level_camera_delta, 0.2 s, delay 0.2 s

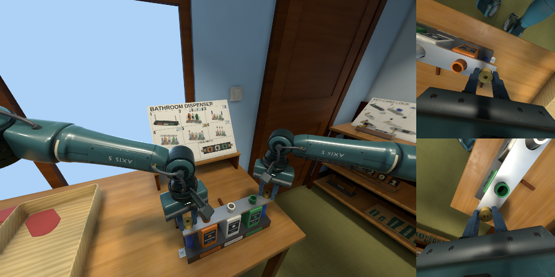R 206 395 346, 0 100 1, -90 0 43, 28. L -58 395 244, 1 100 -1, -88 1 -47, 28. Base. Camera 546, 0 46 89, 100 0 0

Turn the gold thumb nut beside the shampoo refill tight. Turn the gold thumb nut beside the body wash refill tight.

R500500500501603500473 L500501501502597499472 B500500500
